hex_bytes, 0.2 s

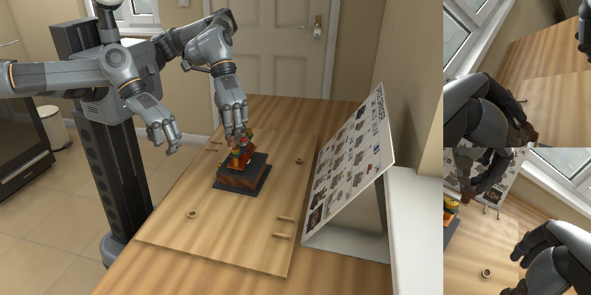R -169 401 691, 0 100 0, 75 0 -66, 40, tips 17 19 124, 26 75 125, 6 75 124, -13 40 66. L -8 394 736, 1 100 -1, -32 1 95, 6, tips 16 -35 123, 25 -59 124, 6 -56 122, -13 -40 67. Base. Camera 610, -3 52 85, 100 7 0

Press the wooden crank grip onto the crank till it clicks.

8008008008008008009678008008008008008008008008008008008008047FD81E800800800E6C8008008008008008008007E6818800800800800800800
